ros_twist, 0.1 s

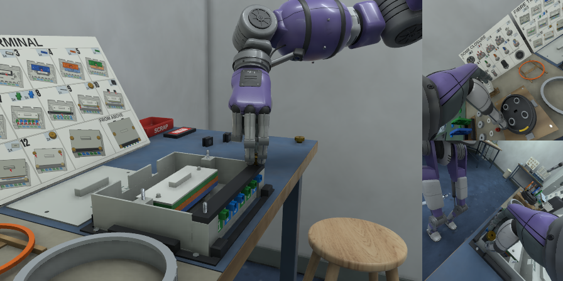R 337 -158 71, 1 -1 -100, -27 96 -1, 26, tips 15 26 124, 24 67 125, 6 67 126, -10 40 66. L 411 353 255, 0 0 -100, -100 0 0, 96, tips 15 12 123, 21 -106 124, 4 -106 125, -13 -107 122. Base. Camera 156 400 245, 41 -88 -25, -91 -42 -1

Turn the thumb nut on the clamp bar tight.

right_twist: {linear: {x: 0.000, y: 0.000, z: 0.000}, angular: {x: 0.02, y: -0.01, z: 1.82}}
right_gripper: {position: 0.017}
right_thumb: {thumb_x: 0.000, thumb_y: 0.000, thumb_z: 0.000}
right_index: {index_x: 0.000, index_y: 0.000, index_z: 0.000}
right_middle: {middle_x: 0.000, middle_y: 0.000, middle_z: 0.000}
right_ring: {ring_x: 0.000, ring_y: 0.000, ring_z: 0.000}
left_twist: {linear: {x: 0.000, y: 0.000, z: 0.000}, angular: {x: 0.00, y: 0.00, z: 0.00}}
left_gripper: {position: 0.096}
left_thumb: {thumb_x: 0.000, thumb_y: 0.000, thumb_z: 0.000}
left_index: {index_x: 0.000, index_y: 0.000, index_z: 0.000}
left_middle: {middle_x: 0.000, middle_y: 0.000, middle_z: 0.000}
left_ring: {ring_x: 0.000, ring_y: 0.000, ring_z: 0.000}
cmd_vel: {linear: {x: 0.000, y: 0.000}, angular: {z: 0.00}}
